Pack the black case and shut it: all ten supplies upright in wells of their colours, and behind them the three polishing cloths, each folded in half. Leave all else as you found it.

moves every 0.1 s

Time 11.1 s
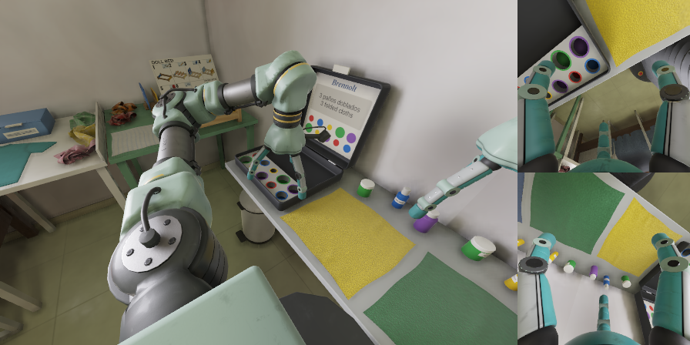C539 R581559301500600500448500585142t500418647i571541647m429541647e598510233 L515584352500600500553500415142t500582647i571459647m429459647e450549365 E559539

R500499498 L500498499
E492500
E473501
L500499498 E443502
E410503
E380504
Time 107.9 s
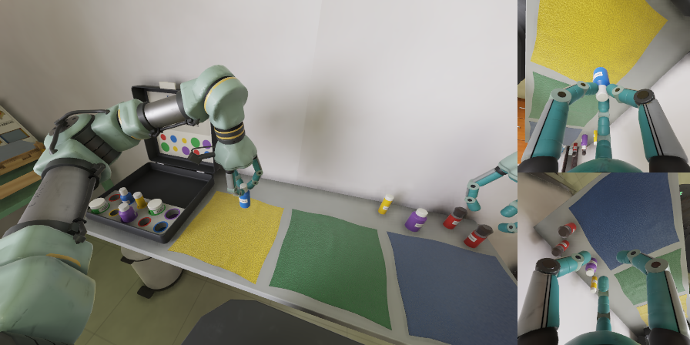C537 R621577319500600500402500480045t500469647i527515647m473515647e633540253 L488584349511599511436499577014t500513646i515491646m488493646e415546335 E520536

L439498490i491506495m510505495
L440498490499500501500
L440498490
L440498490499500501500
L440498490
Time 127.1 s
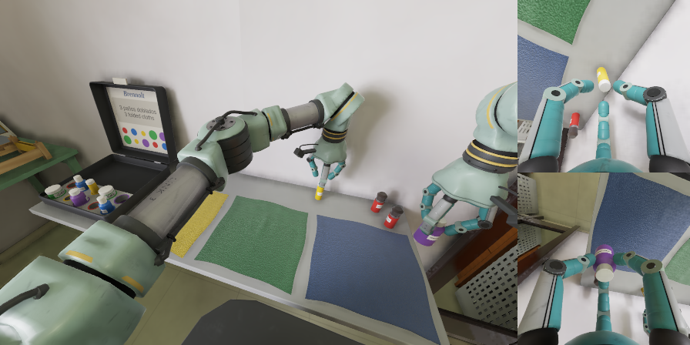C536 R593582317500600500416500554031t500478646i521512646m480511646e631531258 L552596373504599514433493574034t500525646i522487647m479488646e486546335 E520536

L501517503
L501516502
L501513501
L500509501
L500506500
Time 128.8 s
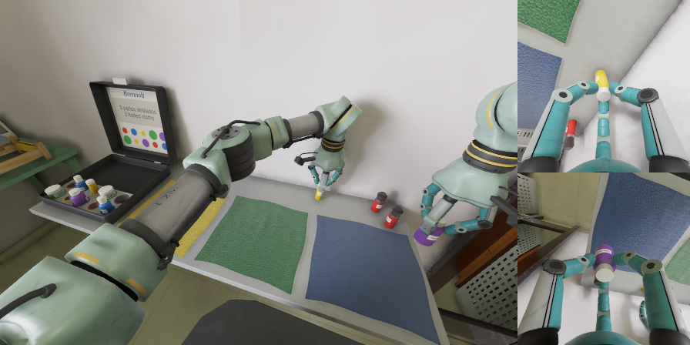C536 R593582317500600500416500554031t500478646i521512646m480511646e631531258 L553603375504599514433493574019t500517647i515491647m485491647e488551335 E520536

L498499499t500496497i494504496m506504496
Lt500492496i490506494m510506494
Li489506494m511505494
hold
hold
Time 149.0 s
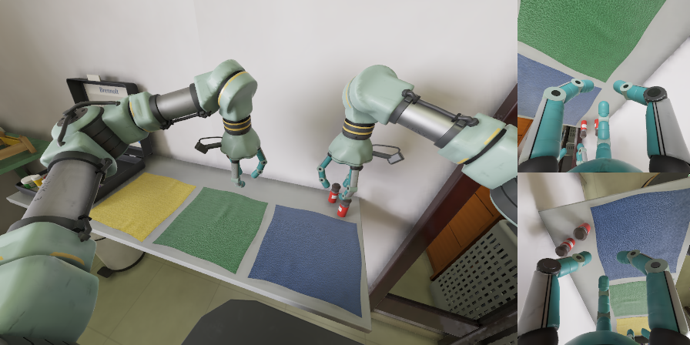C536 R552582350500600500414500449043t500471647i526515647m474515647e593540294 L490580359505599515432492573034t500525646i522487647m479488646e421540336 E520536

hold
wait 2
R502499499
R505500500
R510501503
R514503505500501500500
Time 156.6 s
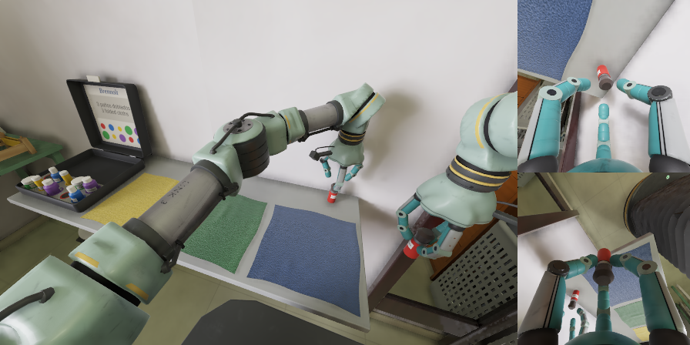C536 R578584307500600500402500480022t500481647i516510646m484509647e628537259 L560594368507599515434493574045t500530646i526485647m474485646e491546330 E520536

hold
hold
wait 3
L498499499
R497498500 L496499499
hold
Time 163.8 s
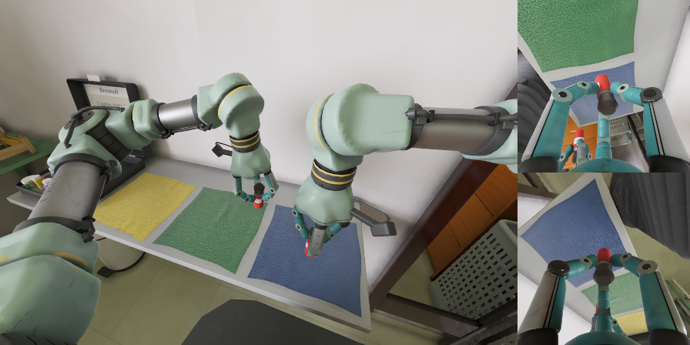C536 R525582310500600500402500480022t500481647i517509646m484509647e592524290 L497583343516598509502490600021t500520646i515492646m484490646e420541337 E520536

R477499502e480503511 L454496479500516501500
R482499502e483504509 L462496482500514501500i492505496m507504497
R488499501e488505507 L472497486500510501500
R492500500 L481497490500507501500
hold
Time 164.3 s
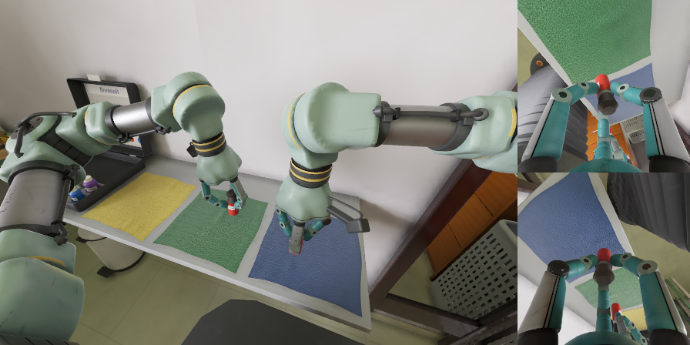C536 R518581311500600500402500480022t500481647i517509646m484509647e586524293 L483582337516598506520490598022t500520646i515492647m483490646e406542330 E520536

Ri494497497
hold
R500498499
hold
Li493505497m506504497
hold
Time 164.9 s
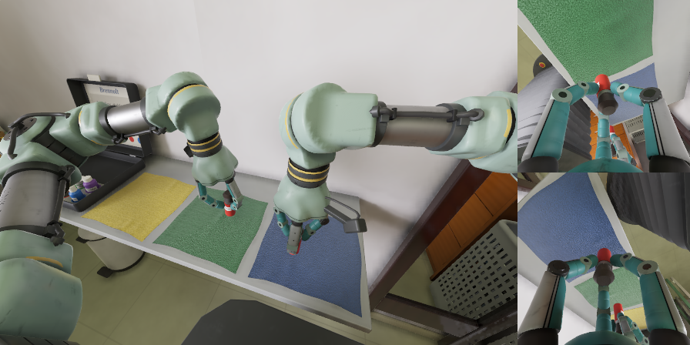C536 R518582312500600500402500480022t500482647i517510646m484509647e586524294 L481582336516599506521490597022t500520646i515492647m483490646e405541329 E520536

hold
R502499498
L502499498
hold
R502499498
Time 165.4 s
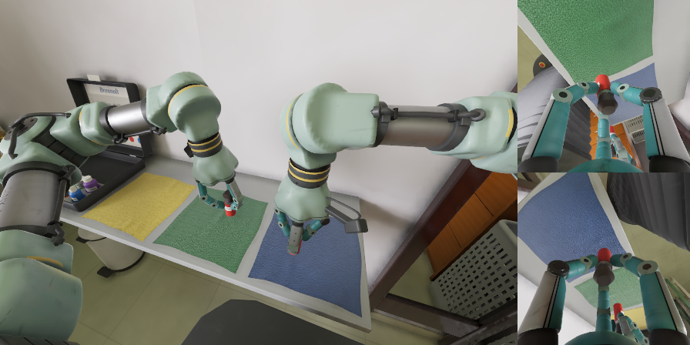C536 R518582311500600500402500480022t500482646i517510646m484509647e586524293 L482582336516599506521491597022t500520646i515492647m483490646e405541330 E520536

hold
L501498499
hold
hold
B500501500
B500504500
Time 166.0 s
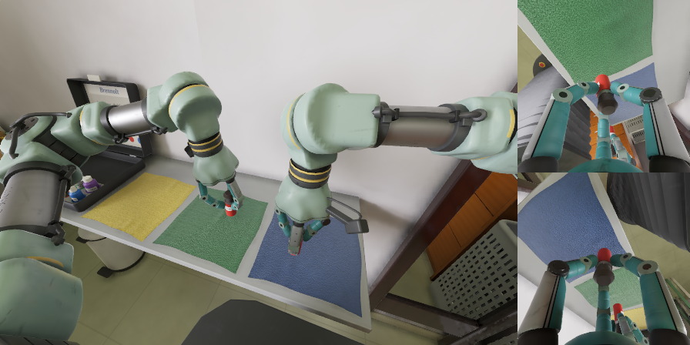C536 R518582311500600500402500480022t500482646i517510646m484509647e586524293 L482582336516599506521491597022t500520646i515492647m483490646e405541330 E520536

B500510500
B500516500
B500522500
B499528500
B499533500
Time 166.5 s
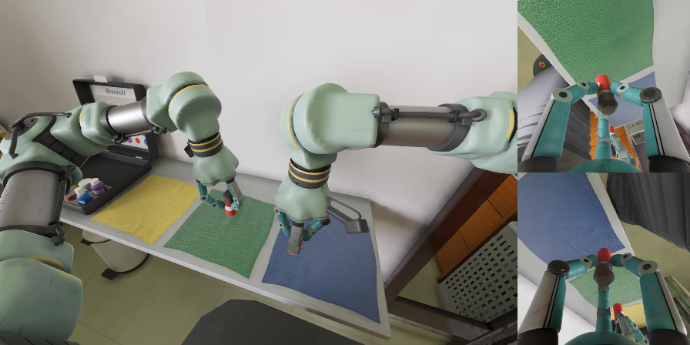C535 R518581312500600500402500482022t500482647i517510646m484509647e587524292 L482581337516599506523491597022t500520646i515492647m483490646e407541331 E520536

B499538501
B500543501
L500499499 B500548501
B499552500
B499556500
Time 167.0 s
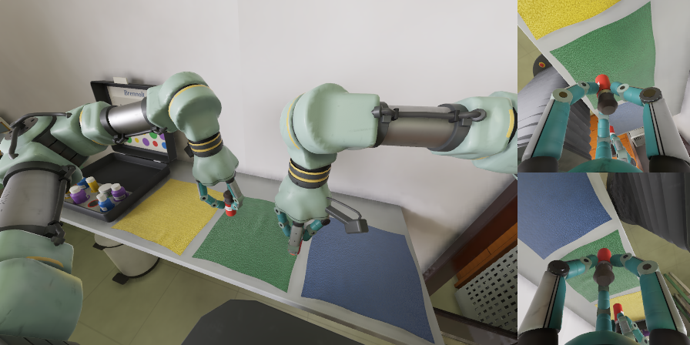C535 R514581313500600500402500482022t500482646i517510646m484509647e584524293 L477581339516599506523491597022t500520646i515492647m483490646e403541332 E520536

B499559500
B499563501
B499566501
B499568501
B499570501
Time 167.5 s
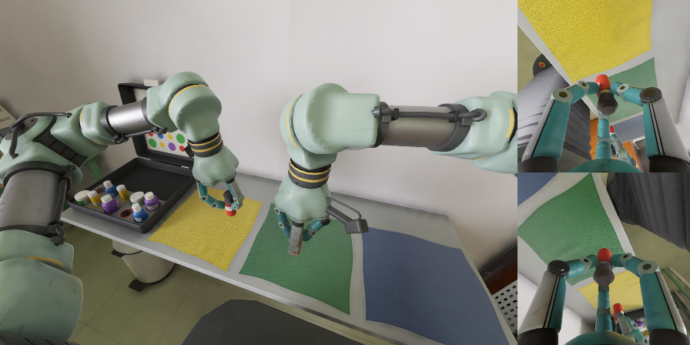C536 R516584311500600500402500481022t500482646i517510646m484509647e587527292 L480584337516599506522491597022t500520646i515492647m483490646e407544329 E520536

B499572501
Ri495496498 B499573501
B499573501
B499573500
B499573500
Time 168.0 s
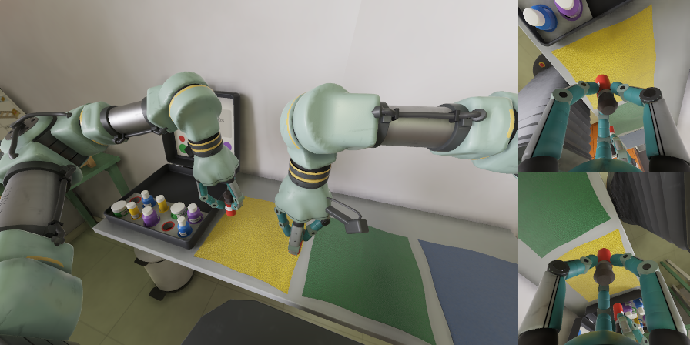C536 R515584312500600500402500481022t500482646i517510647m484509647e587526293 L479584337516599506522491597022t500520646i515492647m483490646e406544329 E520536

B499572501
B499570501
B499568501
B499567501
B499564501
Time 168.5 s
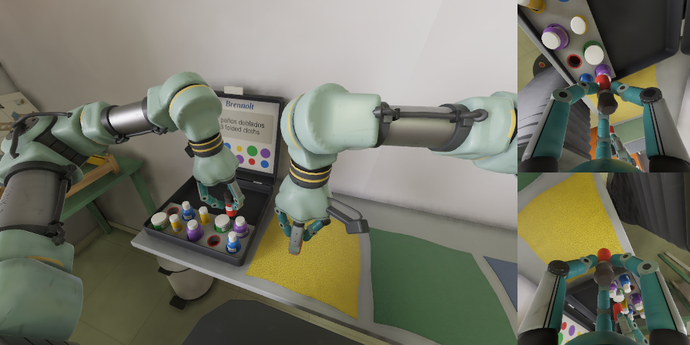C536 R519580310500600500402500481022t500482646i517510647m484509647e590522291 L483580335516599506522491597022t500520646i515492647m483490646e409539327 E520536

B499561500
B499557500
B499553500
B500548501
B500544501
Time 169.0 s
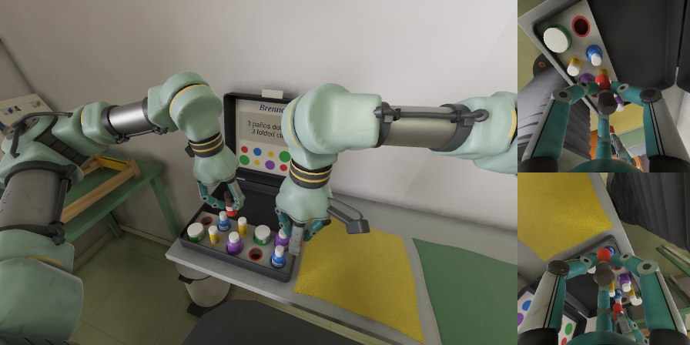C537 R519582314500600500402500481022t500482646i517510647m484509647e589524294 L483582339516599506522490597022t500520646i515492647m483490646e409542332 E520536

B500539501
B499534500
B499529500
L501498498500500500500 B499524500
B500518500
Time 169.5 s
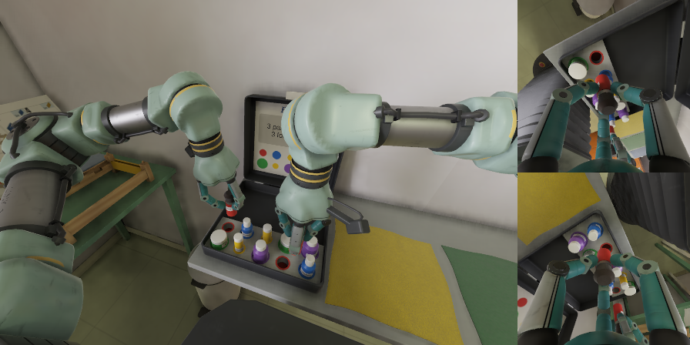C537 R520585307500600500402500480022t500482646i517510647m484509647e589528288 L484585332516599506521491597022t500520646i515492647m483490646e408545325 E520536

B500511500
L502499499 B500505500
hold
Ri493497497m507494496
hold
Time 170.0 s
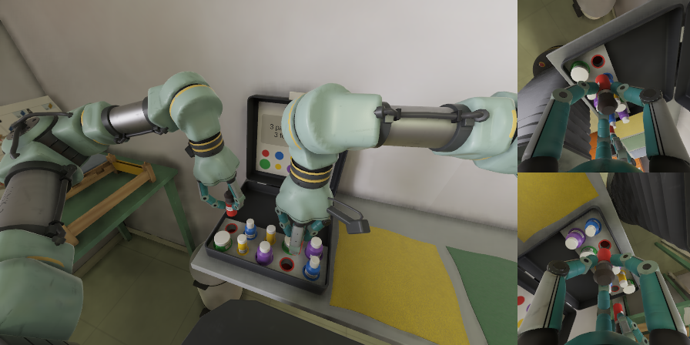C536 R517584310500600500402500481022t500482646i517510646m484509647e585526292 L481584335516599506522491597022t500520646i515492647m483490646e404544329 E520536

hold
R498500500 L498500500
R498502501 L499502501
R497505502500501500500 L498505502500501500500
R495508503 L496508504
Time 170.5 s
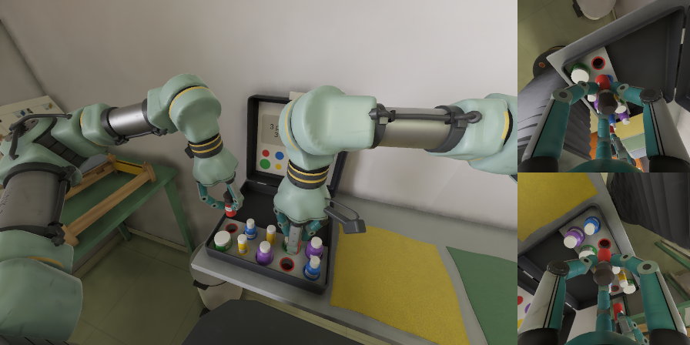C536 R516585311500600500402500481022t500482646i517510646m484509647e584527292 L480585336516599506522491597022t500520646i515492647m483490646e403544329 E520536

R495514503 L495513504
R495519503 L495518503500501500500
R497523501 L497523501
R499524500 L500524500
R500522499 L501522499
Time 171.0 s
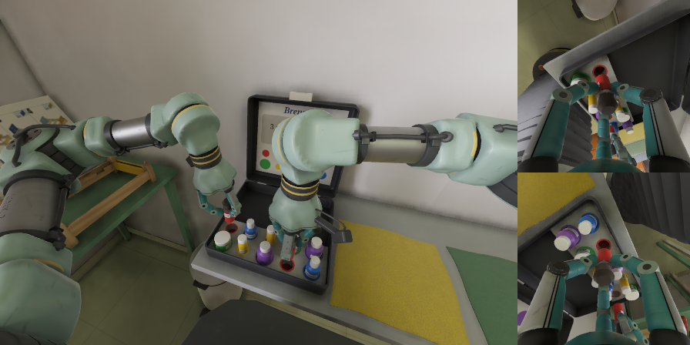C536 R515593312500600500402500482022t500482646i517510646m484509647e583532295 L479593337516599505524491597022t500520646i515492647m483490646e401549328 E520536

R501519499 L501518498
R501513498 L500513498
R501509498 L500508499
L500504499
hold
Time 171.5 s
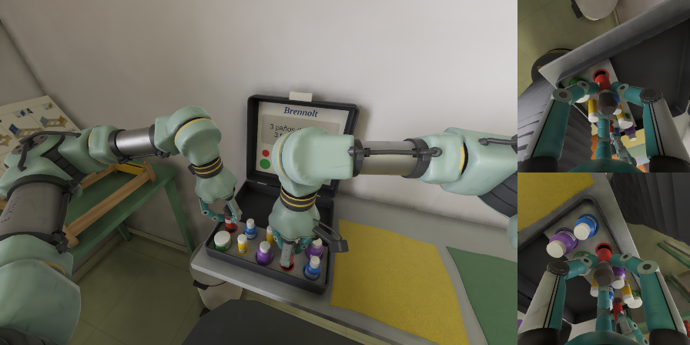C536 R515598312500600500402500482022t500482646i517510646m484509647e583537296 L479598337516599505524491597022t500520646i515492647m483490646e401552328 E520536

hold
R500499499
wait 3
L501499499i493506496m505505497
R501500499 L501500499
R501501499t500507497i494496498m507495497 L502501498
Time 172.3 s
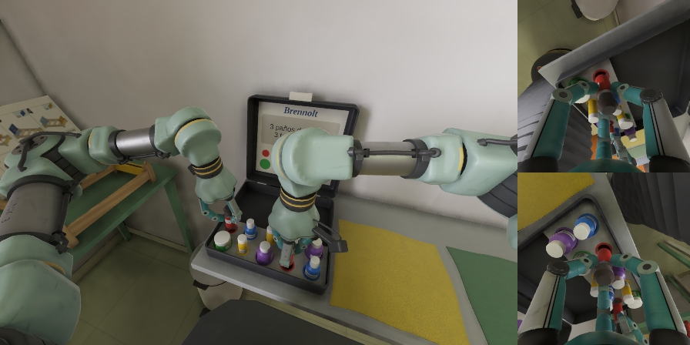C536 R515598312500600500402500482022t500482646i517510646m484509647e583537296 L479598337516599505524491597022t500520646i515492647m483491646e401552328 E520536

R501503499500501500500 L502503498
R501505499 L502505498
R501507498 L501507498
R500508498 L501508498
R500508498 L501508498
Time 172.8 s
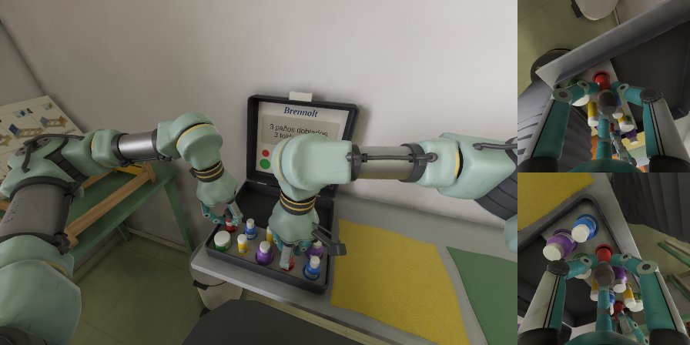C536 R515601312500600500402500483022t500482646i517510647m484509647e583538296 L479601337516599505524491597022t500520646i515492647m483491646e401553328 E520536

R500509499 L501508498
R501509499 L501508498
R501509499 L500508499
R501508499 L500508499
R500507499e500511502 L500507499
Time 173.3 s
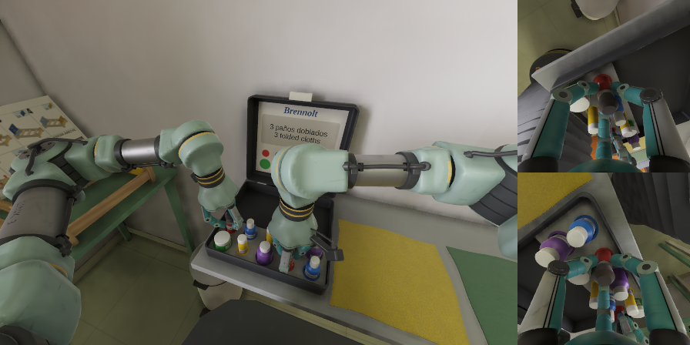C536 R515604312500600500402500483022t500482646i517510647m484509647e583541297 L479604337516599505524491597022t500520646i515492647m483491646e401555328 E520536

R500506499e500511502 L501506499
hold
R501502499 L501502499
hold
hold
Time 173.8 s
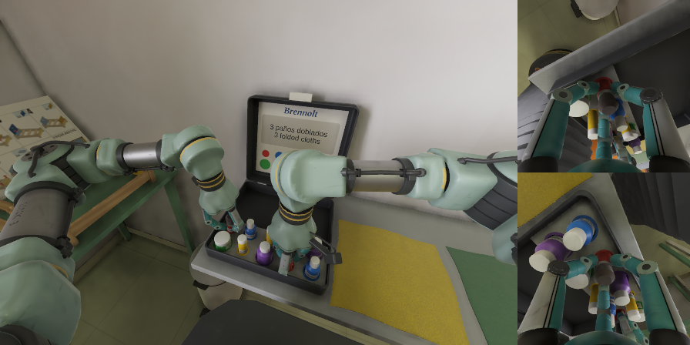C536 R515607312500600500402500483022t500482646i517510647m484509647e583544297 L479607337516599505524491597022t500520646i515492647m483491646e400557328 E520536

L500499498
hold
hold
hold
Rt500504498i497498498m504498498 Lt500496499i497502499m503502499
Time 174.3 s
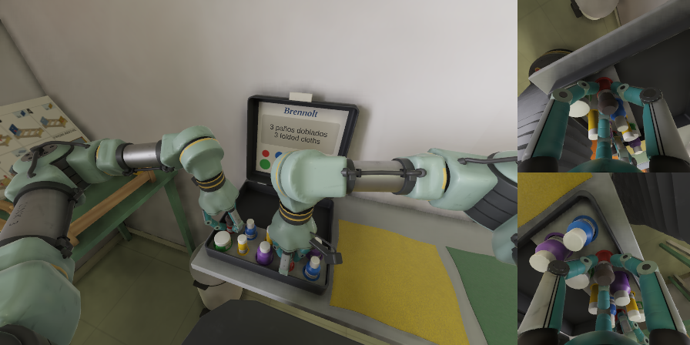C536 R515607312500600500402500483022t500482646i517510647m484509647e583544297 L479607337516599505524491597022t500520646i515492647m483491646e400557328 E520536

Rt500500501i499500500m501500500 Lt500499500i499500500m501500500
Rt500498500i501501500m499501500 Lt500501500i501499500m499499500
Rt500497500i502501500m497501500 Lt500503500i502499500m497499500
Rt500496500i504502500m496502500 Lt500504500i504498500m496498500
Rt500494500i506503500m494503500 Lt500505500i507496500m495497500
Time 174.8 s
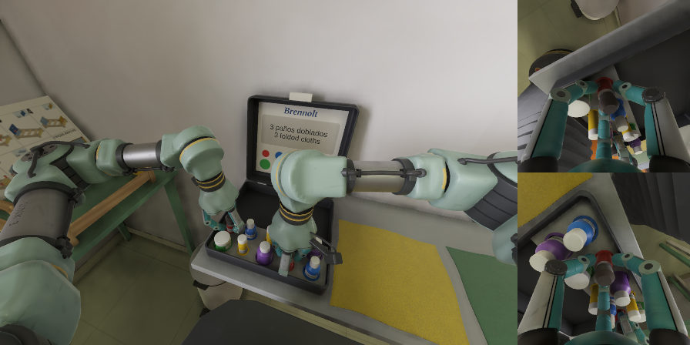C536 R515607312500600500401500483029t500477647i520512647m480511647e583544297 L479607337516599505524491597029t500524647i518490647m480489646e400557328 E520536

Ri504502500 Lt500503500m497498500
R500499498
Ri502501500m499501499
hold
Ri503501501
Ri503501501
hold
Ri504501501
Ri504502501
hold
Ri504502501
R500497499 L501497499
R500494499i505502501 L501494499
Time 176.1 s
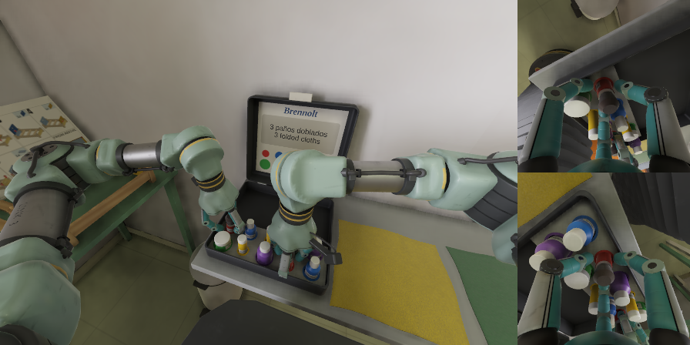C536 R515607312500600500401500483037t500474647i522513646m477513646e583544297 L479607337516599505524491597037t500527647i523487647m477488646e400557328 E520536

R500488499 L501487499
R501479499i502501501 L501479498
R501469499i498500500 L501469498
R501460498i497499500 L501459498
R503454498 L502453498
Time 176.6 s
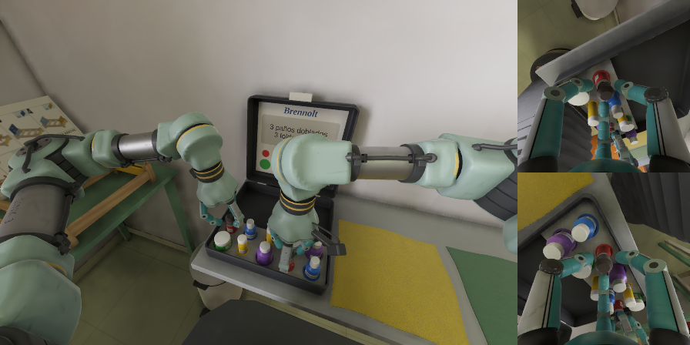C536 R515599312500600500401500483038t500474647i524514647m477514646e583537296 L479599337516598505524491597037t500527647i523487647m477488646e401553328 E520536

R508450498e503467489 L506451498
R512457499500501499500 L510458497500496501500
R516470499500503499500 L514470497500490501500
R519484499500505499500 L516483497499484502500
R523493499500507499500 L517492497499480502500
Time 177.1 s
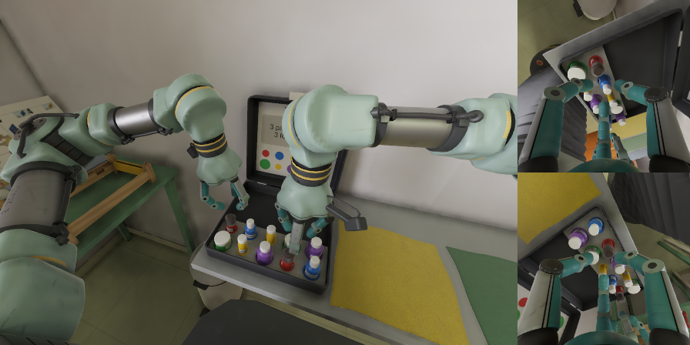C536 R519584312501600500401501485037t500474647i523513647m477514646e586526292 L483584337515599506516491598037t500527647i523487647m477488646e406544331 E520536

R526497499500508499500 L518497496499478502500
R529499498500509499500 L520499496499477502500
R531500498500509498500 L522500495499477502500
R532501498500509498500 L523500495499477502500
R533501499500508498500 L524500496499477502500
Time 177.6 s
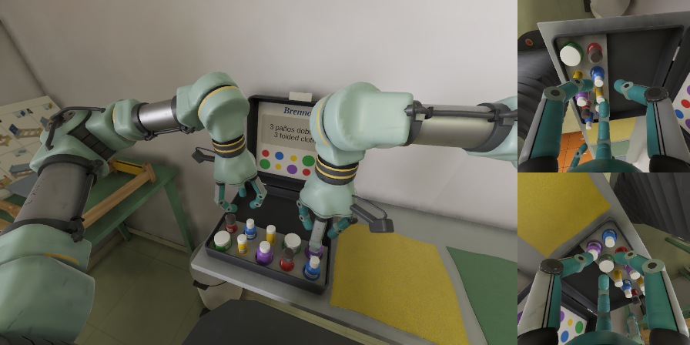C536 R530584312503600500400503497037t500474647i523513647m477514646e594525287 L490584336510599508486493599037t500527647i523487647m477488646e417543335 E520536

R533500499500508499500 L524500496499477502500
R533500499500508499500 L524500496499477502500
R532500498500509499500 L524501495499477502500
R532500498500509498500 L524501495499477502500
R532500498500509498500 L524501495499477502500
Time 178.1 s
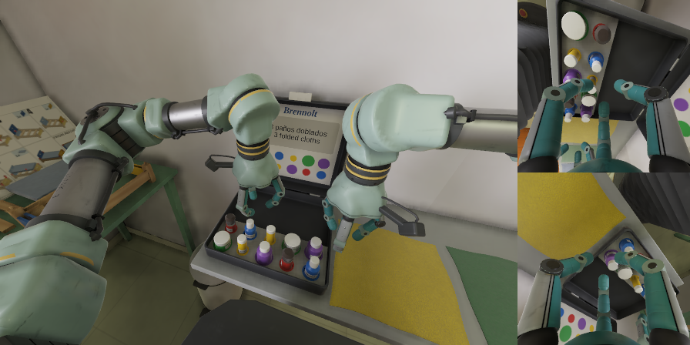C536 R542585312504600499400504508037t500474647i523513647m477514646e602525280 L499585334504599509456494590037t500527647i523487647m477488646e429542339 E520536

R533501499500508498500 L523501496499477502500
R532501499500508498500e520507486 L523501496499477503500
R532501499500508498500 L523501496499477503500
R532501499500509499500 L524500496499477502500
R532500499500509499500 L524500496499477502500
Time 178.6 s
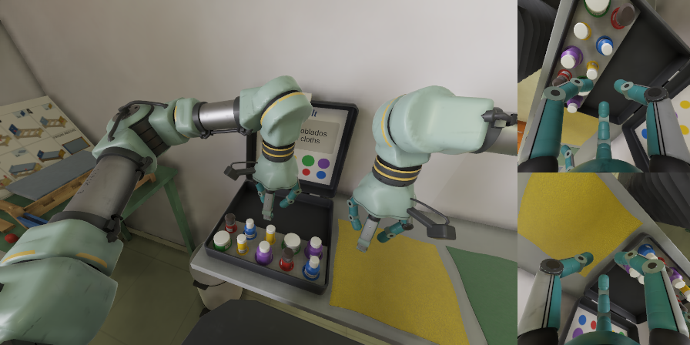C536 R555585312506600498402506519037t500474647i523513647m477514646e610526274 L508585333498600508431493572037t500527647i523487647m477488646e442542340 E520536

R532500499500509499500 L523500496499477502500
R532500499500508498500 L523501496499478502500
R531500499500508498500 L522501496499478502500
R529500499500507498500 L521501497499479502500
R525500499500507499500 L518500497499482501500
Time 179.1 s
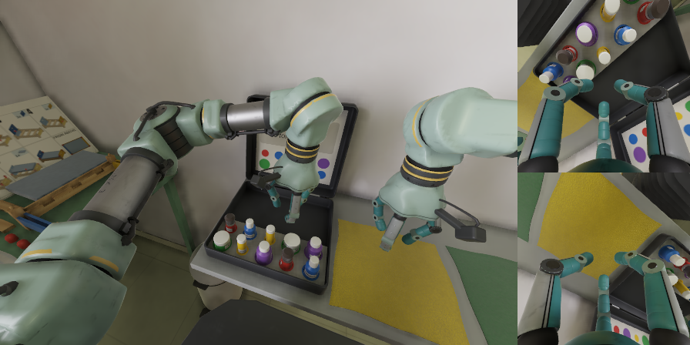C536 R567586312507600498405508530037t500474647i523513647m477514646e616527268 L516586332493600505413492548037t500527647i523487647m477488646e453543341 E520536

R519500499500505499500 L514500497499486501500
R514499499500504499500 L509499498500490500500
R508499499 L505499498500493500500
L502499499
hold
